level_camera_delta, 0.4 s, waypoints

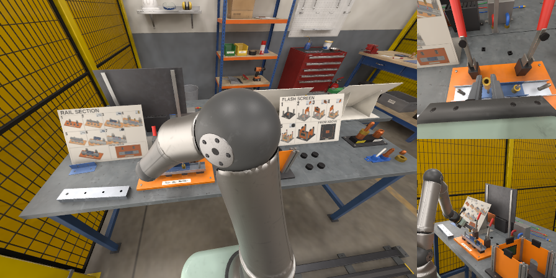R -204 513 445, -10 64 76, 99 0 13, 17. Base. Camera 659, 0 67 75, 100 0 0

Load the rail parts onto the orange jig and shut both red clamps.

R501519499499501499493 B500500500
